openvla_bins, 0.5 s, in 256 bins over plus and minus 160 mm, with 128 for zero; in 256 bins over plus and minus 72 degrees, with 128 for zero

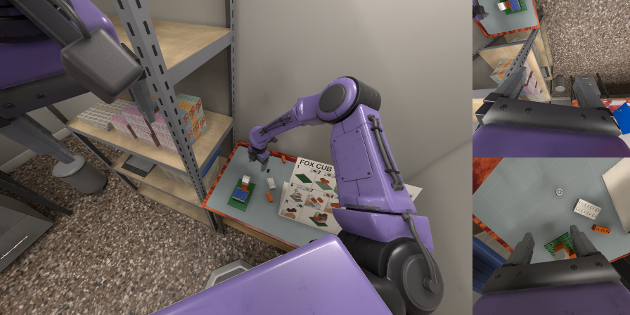R 108 34 808, 5 60 80, 67 58 -47, 73. L -168 -38 205, -22 45 87, -69 56 -46, 94. Base. Camera 756, 0 -63 -78

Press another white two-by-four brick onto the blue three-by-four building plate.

173 186 128 130 158 157 197 128 128 128 128 128 128 255 128 128 128
